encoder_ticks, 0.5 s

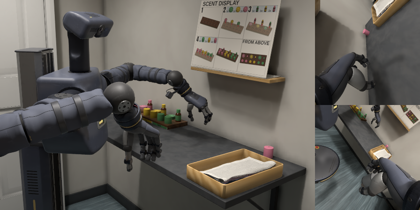R joints 83 105 -63 131 128 -75 -39, 304 -324 973, 0 0 -100, 39 92 0, 62, tips 15 9 125, 21 85 125, 4 85 126, -13 86 122, -27 88 109. L joints 108 83 -105 126 63 -61 19, 486 361 897, 14 30 -94, -91 41 0, 54, tips 15 -12 124, 24 -81 125, 6 -81 125, -10 -40 66, -21 -39 60. Torso joints 571. Base. Camera 436 -1190 1342, -9 97 -24, 100 9 1
2997,3244,1327,3535,3504,1196,1603,62,15,9,125,21,85,125,4,85,126,-13,86,122,-27,88,109,3271,2998,849,3476,2766,1358,2261,54,15,-12,124,24,-81,125,6,-81,125,-10,-40,66,-21,-39,60,571,0,0,2048

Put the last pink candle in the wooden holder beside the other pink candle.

2997,3243,1327,3534,3504,1195,1604,62,15,9,125,21,86,125,4,86,126,-13,86,122,-27,88,109,3263,2805,814,3370,2743,1415,2292,54,15,-13,124,24,-80,125,6,-81,125,-10,-41,66,-21,-39,60,570,0,0,2048
